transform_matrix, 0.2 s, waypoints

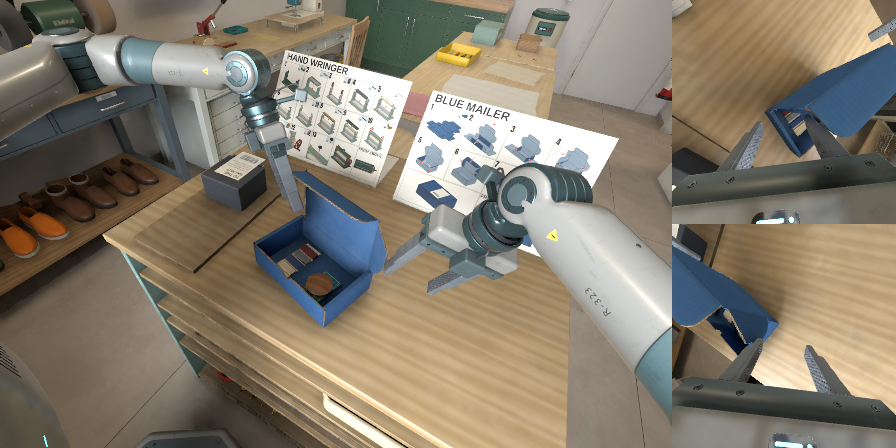R 599 -197 128, 0 40 -91, 46 -81 -36, 78. L 599 106 128, 0 -41 -91, -45 -82 36, 77. Base. Camera 231 -298 576, 58 44 -69, 65 -76 6
right matrix: 0.888 0.459 -0.003 0.599 0.421 -0.812 0.404 -0.197 0.183 -0.360 -0.915 0.128; gripper: 0.078
left matrix: 0.893 -0.450 0.000 0.599 -0.411 -0.815 -0.408 0.106 0.183 0.364 -0.913 0.128; gripper: 0.077
base: 0.000 0.000 0.000

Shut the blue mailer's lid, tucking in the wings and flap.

right matrix: 0.891 0.455 -0.003 0.599 0.413 -0.807 0.422 -0.185 0.190 -0.377 -0.906 0.127
left matrix: 0.894 -0.448 -0.005 0.599 -0.409 -0.810 -0.421 0.094 0.185 0.378 -0.907 0.126; gripper: 0.078
